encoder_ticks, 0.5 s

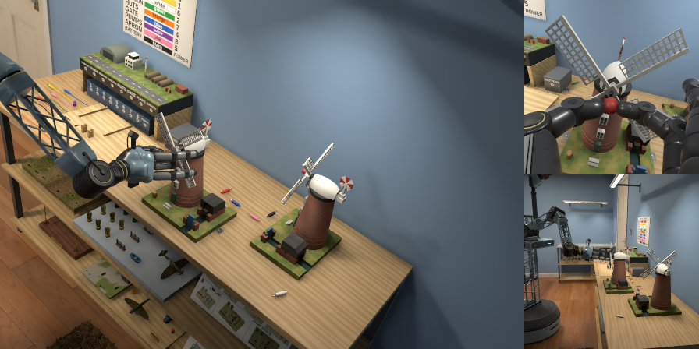R joints 13 67 -25 68 -60 -75 133, 1036 -220 251, 81 56 -16, 58 -80 16, 13, tips 0 -22 158, 30 101 174, 0 15 160, -30 100 173. Torso joints 577. Base. Camera 727 -1402 1106, 39 71 -58, 92 -36 18
2198,2812,1760,2819,1366,1194,3562,13,0,-22,158,30,101,174,0,15,160,-30,100,173,577,0,0,2048

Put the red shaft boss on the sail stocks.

2192,2813,1763,2819,1375,1206,3559,0,0,-18,156,30,101,174,0,11,158,-30,100,174,577,0,0,2048
